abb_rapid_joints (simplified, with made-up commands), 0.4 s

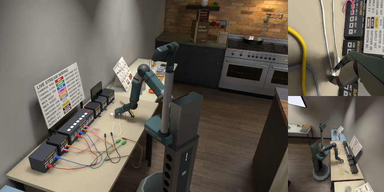R joints -18 40 131 -47 -59, 558 137 864, 62 -34 -71, 49 87 0, 6, tips 16 31 124, 15 61 125, 7 44 71. Torso joints 647. Base. Camera -963 1166 2043, 66 -58 -48, -65 -76 3
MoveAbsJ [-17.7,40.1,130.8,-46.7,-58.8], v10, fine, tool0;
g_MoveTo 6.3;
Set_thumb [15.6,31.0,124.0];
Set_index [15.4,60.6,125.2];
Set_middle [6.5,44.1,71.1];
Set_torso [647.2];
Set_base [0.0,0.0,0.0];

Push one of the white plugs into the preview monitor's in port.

MoveAbsJ [-17.7,40.0,130.9,-46.6,-58.8], v10, fine, tool0;
g_MoveTo 0.0;
Set_thumb [17.6,57.3,114.1];
Set_index [20.4,34.6,114.2];
Set_middle [6.6,44.2,65.3];
Set_base [-0.1,0.0,0.0];
